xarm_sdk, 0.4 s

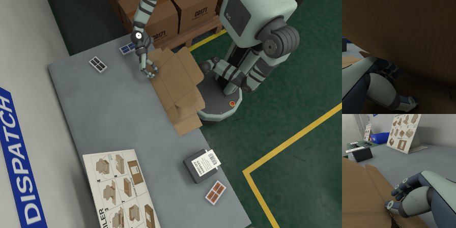R 512 -36 59, -49 68 -55, 81 58 0, 13, tips 16 26 105, 18 51 106, 4 51 105, -10 52 102. L 451 33 20, 79 -45 -41, -59 -75 -29, 52, tips 14 -7 105, 18 -71 105, 4 -72 105, -12 -73 102. Base. Camera 691 459 977, -16 -26 -95, -89 45 3
right.set_servo_cartesian([511.9, -35.5, 58.8, -179.6, -56.7, 125.3])
right.set_gripper_position(133)
right.move_thumb(15.7, 25.7, 104.8)
right.move_index(17.6, 50.6, 105.5)
right.move_middle(3.6, 51.1, 105.5)
right.move_ring(-10.2, 52.0, 102.2)
left.set_servo_cartesian([451.1, 33.3, 20.2, -144.5, -59.7, -69.5])
left.set_gripper_position(552)
left.move_thumb(14.4, -6.9, 104.7)
left.move_index(17.6, -71.5, 104.9)
left.move_middle(3.6, -72.2, 105.0)
left.move_ring(-12.0, -73.5, 102.1)
base.move(0.0, 0.0, 0.0)

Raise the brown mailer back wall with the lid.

right.set_servo_cartesian([553.9, -33.8, 66.7, -179.7, -63.9, 125.9])
right.set_gripper_position(171)
right.move_thumb(5.6, 22.9, 105.0)
right.move_index(17.6, 50.8, 105.5)
right.move_middle(3.6, 51.3, 105.6)
right.move_ring(-10.2, 52.7, 102.2)
left.set_servo_cartesian([451.1, 33.5, 8.9, -146.0, -58.7, -68.1])
left.set_gripper_position(633)
left.move_thumb(-1.6, 0.4, 101.4)
left.move_index(17.6, -71.7, 104.9)
left.move_middle(3.6, -72.0, 105.0)
left.move_ring(-15.0, -69.4, 101.6)
